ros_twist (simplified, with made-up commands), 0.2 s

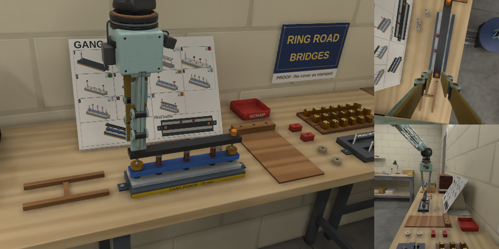R 795 497 139, 0 0 -100, -100 -2 0, 32. Camera 142 645 533, 81 -33 -48, -35 -94 6

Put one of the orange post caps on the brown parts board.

twist: {linear: {x: 0.003, y: 0.004, z: -0.050}, angular: {x: 0.00, y: 0.00, z: 0.00}}
gripper: {position: 0.032}
